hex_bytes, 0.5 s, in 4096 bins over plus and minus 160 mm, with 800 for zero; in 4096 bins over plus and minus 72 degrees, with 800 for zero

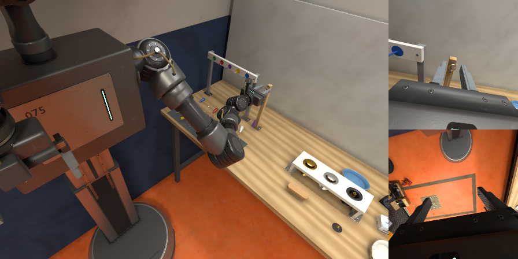R -243 325 172, 0 100 0, 72 0 69, 110. L 369 591 881, 76 4 64, 64 0 -77, 33. Base. Camera 883, 2 71 71, 100 -3 0

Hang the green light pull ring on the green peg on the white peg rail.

8008008008008008000007E9802607800800800B3F800800800
